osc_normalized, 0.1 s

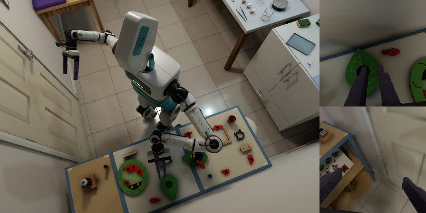R 368 -429 233, 68 34 -65, 12 -93 -36, 128. L 424 434 115, 46 57 -68, 78 -62 1, 21. Base. Camera 458 495 1339, -26 -28 -92, -67 74 -3

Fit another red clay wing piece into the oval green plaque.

[0.000, 0.000, 0.000, 0.000, 0.000, 0.000, -1.00, -0.094, 0.109, 0.008, -0.006, 0.006, 0.109, 0.67, 0.000, 0.000, 0.000]
